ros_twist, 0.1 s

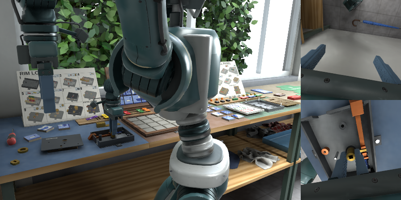R 331 -237 34, 0 1 -100, 70 -71 0, 19. L 252 299 319, -1 -1 -100, -64 76 0, 110. Base. Camera -84 737 452, 24 -94 -25, -97 -25 2

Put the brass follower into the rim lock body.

right_twist: {linear: {x: 0.000, y: 0.000, z: 0.000}, angular: {x: 0.00, y: 0.00, z: 0.00}}
right_gripper: {position: 0.034}
left_twist: {linear: {x: 0.000, y: 0.000, z: 0.000}, angular: {x: 0.00, y: 0.00, z: 0.00}}
left_gripper: {position: 0.110}
cmd_vel: {linear: {x: 0.000, y: 0.000}, angular: {z: 0.00}}
